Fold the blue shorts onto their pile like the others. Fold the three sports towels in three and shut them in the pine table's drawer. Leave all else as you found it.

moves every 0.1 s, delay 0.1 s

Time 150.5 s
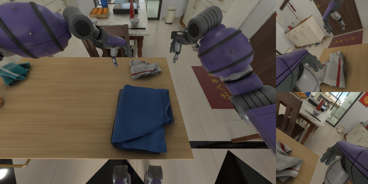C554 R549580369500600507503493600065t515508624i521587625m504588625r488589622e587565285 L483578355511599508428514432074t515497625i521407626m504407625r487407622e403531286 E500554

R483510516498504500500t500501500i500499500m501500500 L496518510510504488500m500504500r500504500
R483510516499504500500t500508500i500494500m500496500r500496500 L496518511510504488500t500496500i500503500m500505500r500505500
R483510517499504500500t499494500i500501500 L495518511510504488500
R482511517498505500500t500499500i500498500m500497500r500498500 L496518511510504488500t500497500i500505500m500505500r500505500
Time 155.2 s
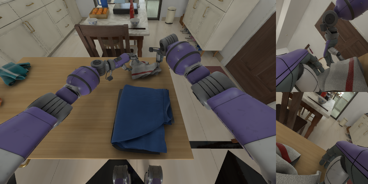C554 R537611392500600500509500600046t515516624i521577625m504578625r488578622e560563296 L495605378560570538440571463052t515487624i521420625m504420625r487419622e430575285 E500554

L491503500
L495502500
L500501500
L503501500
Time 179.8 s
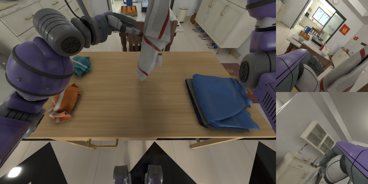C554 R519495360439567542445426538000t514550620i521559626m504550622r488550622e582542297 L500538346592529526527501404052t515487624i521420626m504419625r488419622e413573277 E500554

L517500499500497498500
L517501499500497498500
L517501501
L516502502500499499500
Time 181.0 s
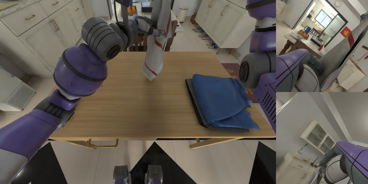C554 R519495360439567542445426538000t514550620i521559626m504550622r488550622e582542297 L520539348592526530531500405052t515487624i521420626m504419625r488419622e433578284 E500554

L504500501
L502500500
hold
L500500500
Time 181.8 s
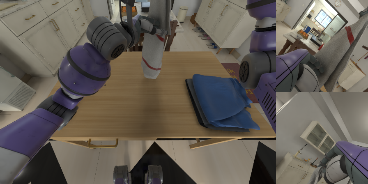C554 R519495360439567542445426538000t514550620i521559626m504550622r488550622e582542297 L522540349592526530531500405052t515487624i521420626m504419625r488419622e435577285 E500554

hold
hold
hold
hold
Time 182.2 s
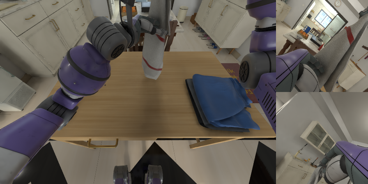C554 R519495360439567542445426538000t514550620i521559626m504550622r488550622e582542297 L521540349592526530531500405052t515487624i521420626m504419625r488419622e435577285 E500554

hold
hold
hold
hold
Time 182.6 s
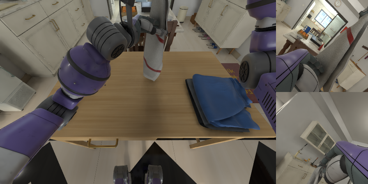C554 R519495360439567542445426538000t514550620i521559626m504550622r488550622e582542297 L521540349592526530531500405052t515487624i521420626m504419625r488419622e435577285 E500554

hold
hold
hold
hold
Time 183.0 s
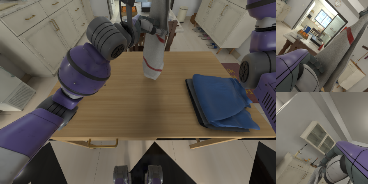C554 R519495360439567542445426538000t514550620i521559626m504550622r488550622e582542297 L521540349592526530531500405052t515487624i521420626m504419625r488419622e435577285 E500554

hold
hold
hold
hold
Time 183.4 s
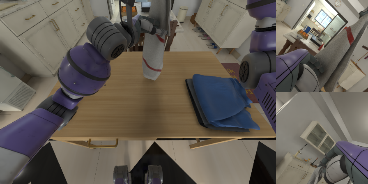C554 R519495360439567542445426538000t514550620i521559626m504550622r488550622e582542297 L521540349592526530531500405052t515487624i521420626m504419625r488419622e435577285 E500554

hold
hold
hold
hold
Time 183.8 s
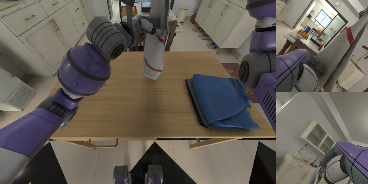C554 R519495360439567542445426538000t514550620i521559626m504550622r488550622e582542297 L521540349592526530531500405052t515487624i521420626m504419625r488419622e435577285 E500554

hold
hold
hold
hold
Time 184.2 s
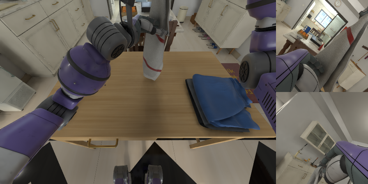C554 R519495360439567542445426538000t514550620i521559626m504550622r488550622e582542297 L521540349592526530531500405052t515487624i521420626m504419625r488419622e435577285 E500554

L512501493501493500500
L524501489500486500500e534504505
L536501495500482500500e545496511
L537500507500482500500e548490513
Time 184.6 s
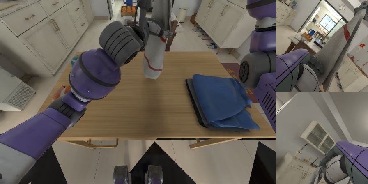C554 R519495360439567542445426538000t514550620i521559626m504550622r488550622e582542297 L527540347587526541543500410052t515487624i521420626m504419625r488419622e441579285 E500554

L530501512500484500500
L520500511500485500500
L509500506500491500500
hold
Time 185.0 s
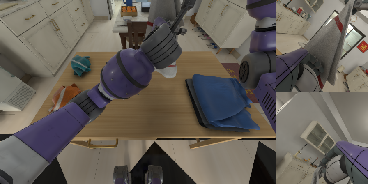C554 R519495360439567542445426538000t514550620i521559626m504550622r488550622e582542297 L538540352576526559561500421052t515487624i521420626m504420625r488419622e459576289 E500554

hold
hold
hold
hold
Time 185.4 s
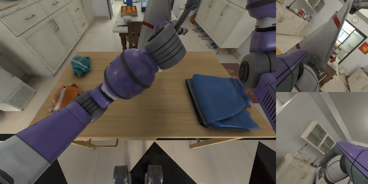C554 R519495360439567542445426538000t514550620i521559626m504550622r488550622e582542297 L538540352576526560562500422052t515487624i521420626m504420625r488419622e461576289 E500554

hold
hold
hold
hold
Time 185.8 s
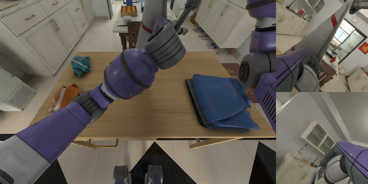C554 R519495360439567542445426538000t514550620i521559626m504550622r488550622e582542297 L538540352576526560562500422052t515487624i521420626m504420625r488419622e461576289 E500554

hold
hold
hold
hold
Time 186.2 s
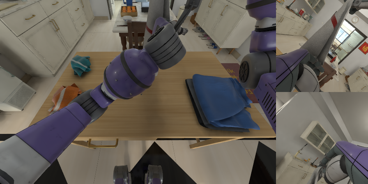C554 R519495360439567542445426538000t514550620i521559626m504550622r488550622e582542297 L538540352576526560562500422052t515487624i521420626m504420625r488419622e461576289 E500554

hold
hold
hold
hold
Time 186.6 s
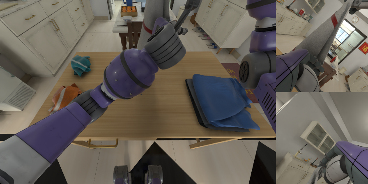C554 R519495360439567542445426538000t514550620i521559626m504550622r488550622e582542297 L538540352576526560562500422052t515487624i521420626m504420625r488419622e461576289 E500554

hold
hold
hold
hold
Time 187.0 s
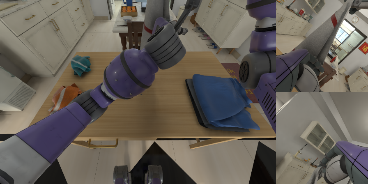C554 R519495360439567542445426538000t514550620i521559626m504550622r488550622e582542297 L538540352576526560562500422052t515487624i521420626m504420625r488419622e461576289 E500554

hold
hold
hold
hold
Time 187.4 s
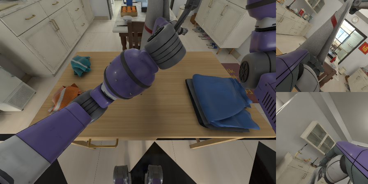C554 R519495360439567542445426538000t514550620i521559626m504550622r488550622e582542297 L538540352576526560562500422052t515487624i521420626m504420625r488419622e461576289 E500554

hold
hold
hold
hold
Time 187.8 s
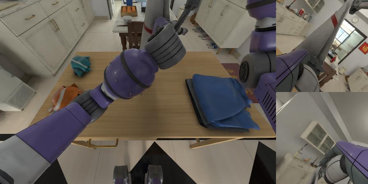C554 R519495360439567542445426538000t514550620i521559626m504550622r488550622e582542297 L538540352576526560562500422052t515487624i521420626m504420625r488419622e461576289 E500554

hold
hold
hold
hold
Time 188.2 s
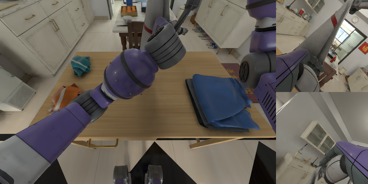C554 R519495360439567542445426538000t514550620i521559626m504550622r488550622e582542297 L538540352576526560562500422052t515487624i521420626m504420625r488419622e461576289 E500554

hold
hold
hold
hold
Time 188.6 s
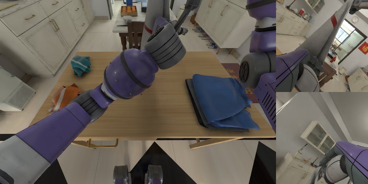C554 R519495360439567542445426538000t514550620i521559626m504550622r488550622e582542297 L538540352576526560562500422052t515487624i521420626m504420625r488419622e461576289 E500554

L499499499
R500500500500501500500 L493500496500502500500
R500500500500502500500 L485500492500504500500t500501500i500499500m500499500r500499500
R499500500500503500500 L477501487500507500500e470507496
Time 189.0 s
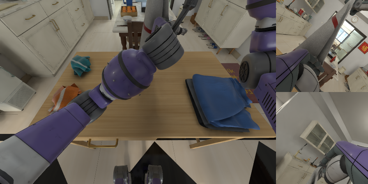C554 R519495360439567543445426539000t514550620i521559626m504550622r488550622e582542297 L536540351577526559561500421052t515487624i521420626m504420625r488419622e459576289 E500554

R500499501500504500500 L472501484500509500500e462506495
R500499500500504499500 L470502483500509500500t500501500i500499500m500499500e455502495
R500499500500504499500 L471503484500510500500t500501500i500499500m500499500r500499500e455501492
R500499500500504499500 L474503487500510500500e458501489
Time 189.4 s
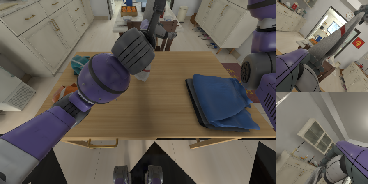C554 R519495360442567546447426541000t514550620i521559626m504550622r488550622e583542296 L525540344583526549551500414054t515488624i521419626m504418625r488418622e445578287 E500554

R501499501500505500500 L475503489500510500500t500502500i500499500m500499500r500498500e461501487
R500499500499506500500 L477503491500508501500i500499500e465499488
R500500500499508499500 L479505492500506501500i500499500m500499500e469498488
R500498499499510499500 L480505494499503501500i500499500
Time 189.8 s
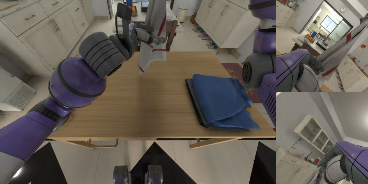C554 R519494361446568549450427546000t514550620i521559626m504550622r488550622e584542296 L516542339588526539540501408057t515489624i521418626m504418625r488416622e429578282 E500554

R501498500499512499500 L480507495499501502500i500499500m500499500
R501498500499513500500 L481509496
R501498500499514500500 L481510496499500502500t500501500i500499500m500499500r500499500
R500498499498514499500e500492501 L481512496499500502500
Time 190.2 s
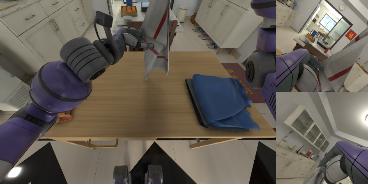C554 R520494361455569557458428555000t514551620i521559626m504550622r488550622e584540296 L508545337589528537538500408058t515490624i521417626m504417625r488416622e419578277 E500554

R500497499498514499500 L481513497499500502500
R500498500498514499500 L482514497499500502500
R501498500499513499500 L484515497499500502500i500499500m500499500
R501498500499513499500 L485515497499500502500
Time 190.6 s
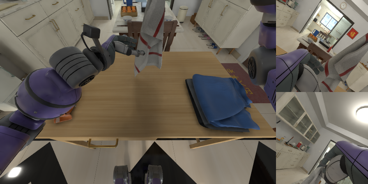C554 R520493361468571563469430564000t514551620i521559626m504550622r488550622e583537297 L500551336588531536538500408059t515490624i521416626m504416625r488415622e411578270 E500554

R501498500499514499500 L486515498499500502500t500501500r500499500e483496486
R501498500498514499500 L488515498499500502500
R500498500498514499500 L490515498499500503500i500499500m500499500
R501498500499514499500 L493514498
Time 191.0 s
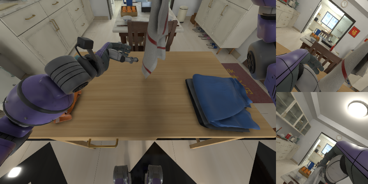C554 R521492361481573566481431570000t514551620i521559626m504550622r488550622e581534298 L495557335587534536538500408060t515491624i521415626m504415625r488415622e405577264 E500554

R501498500499513499500 L495513498499500502500
R501499500498513500500 L497513498499500502500
R500498500498514500500 L499512498499499502500
R500498500499514500500 L500512498
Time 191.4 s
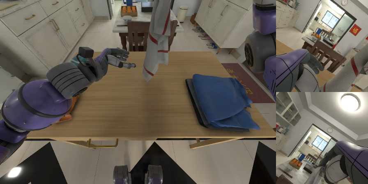C554 R522492361494574567494433574000t514551620i521559626m504550622r488550622e576529300 L493562334586537536538500408061t515491624i521415626m504415625r488415622e402577260 E500554

R501498500499514500500 L500511498500498501500
R501499500499514500500 L500511498500498501500
R501499500499514500500 L501510498500498501500
R500499500499514500500e488486502 L502510498499498500500
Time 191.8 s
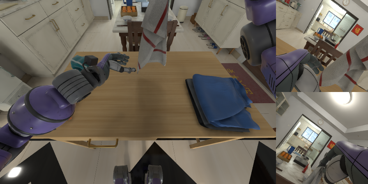C554 R523491361507575566509434575000t514551620i521559626m504550622r488550622e571525302 L493567333584539538541501409061t515491624i521415626m504415625r488415622e403580258 E500554

R500498500499514500500 L502511498499498500500
R501498500498513501500 L502511498500498501500
R501499500498513501500 L502511498500498501500e503504497
R501499500499513500500 L503510498499498501500e503504498
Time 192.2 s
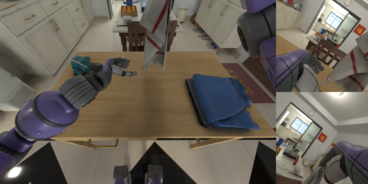C554 R524491361519577561524436573000t514551620i521559626m504550622r488550622e565520303 L493571332583540540543500410061t515491624i521415626m504415625r488415622e405583256 E500554

R499499501499514500500t506528481e494472496 L504510498
R499499501499514500500e507450487 L505510499500499501500
R502498500499514500500e508443482 L505510499500498501500
R504498500498514501500e499452482 L506510498500498501500
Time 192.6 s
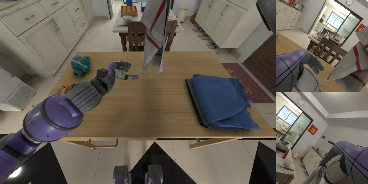C554 R524491362531577556537436567000t514551620i521559626m504550622r488550622e563508301 L495576332581541541545500411061t515491624i521415626m504415625r488415622e407585255 E500554

R503499501498513501500e491462485 L507510499499498501500
R501499501499510501500e489473489 L506508500
R500499500500507501500e491483492 L505505499
L502503499500499500500
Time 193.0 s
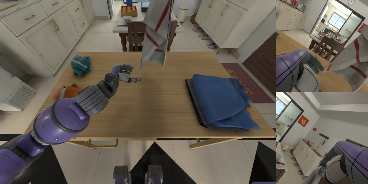C554 R525490362538578549549438561000t514551620i521559626m504550622r488550622e561492295 L498579332580542543547500412061t515491624i521415626m504415625r488415622e411588254 E500554

R500499500500501500500
hold
hold
hold
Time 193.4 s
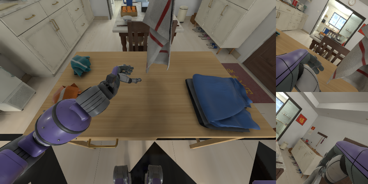C554 R525490361539578548550438560000t514551620i521559626m504550622r488550622e560490294 L498579331580542543548500412061t515491624i521415626m504415625r488415622e411589254 E500554

hold
hold
hold
hold
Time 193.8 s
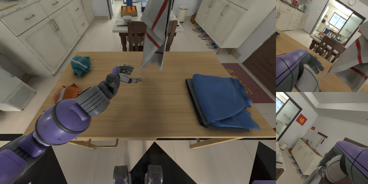C554 R525490361539578548550438560000t514551620i521559626m504550622r488550622e560490294 L498579331580542543548500412061t515491624i521415626m504415625r488415622e411589254 E500554

hold
hold
hold
hold
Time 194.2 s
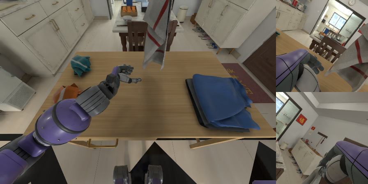C554 R525490361539578548550438560000t514551620i521559626m504550622r488550622e560490294 L498579331580542543548500412061t515491624i521415626m504415625r488415622e411589254 E500554

hold
hold
hold
hold
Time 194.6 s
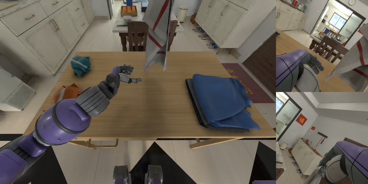C554 R525490361539578548550438560000t514551620i521559626m504550622r488550622e560490294 L498579331580542543548500412061t515491624i521415626m504415625r488415622e411589254 E500554

hold
hold
hold
hold
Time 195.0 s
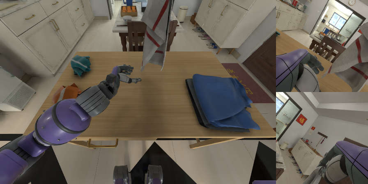C554 R525490361539578548550438560000t514551620i521559626m504550622r488550622e560490294 L498579331580542543548500412061t515491624i521415626m504415625r488415622e411589254 E500554

hold
hold
hold
hold
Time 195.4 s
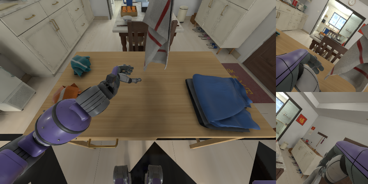C554 R525490361539578548550438560000t514551620i521559626m504550622r488550622e560490294 L498579331580542543548500412061t515491624i521415626m504415625r488415622e411589254 E500554

hold
hold
hold
hold
